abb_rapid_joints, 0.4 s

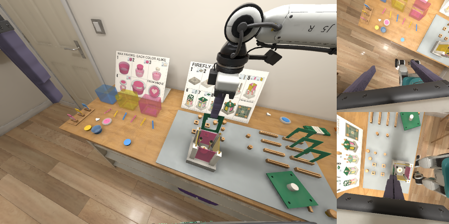R joints 117 39 -104 105 -69 92 -5, 424 -181 247, -3 -7 -100, -93 38 0, 1. L joints 156 57 -118 108 -49 108 -121, 331 290 403, 0 0 -100, 18 -98 0, 128. Torso joints 372. Base. Camera 151 -3 542, 70 -3 -72, -4 -100 0
T_ROB_R: MoveAbsJ [117.0,39.2,-104.0,104.8,-69.4,92.5,-5.0], vmax, fine, tool0;
T_ROB_R: g_MoveTo 0.9;
T_ROB_L: MoveAbsJ [155.7,57.1,-118.3,108.2,-49.4,107.7,-120.7], vmax, fine, tool0;
T_ROB_L: g_MoveTo 128.0;
Set_torso [371.9];
Set_base [0.0,0.0,0.0];

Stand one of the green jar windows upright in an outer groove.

T_ROB_R: MoveAbsJ [116.3,40.6,-104.1,106.3,-70.4,90.9,-4.9], vmax, fine, tool0;
T_ROB_R: g_MoveTo 0.0;
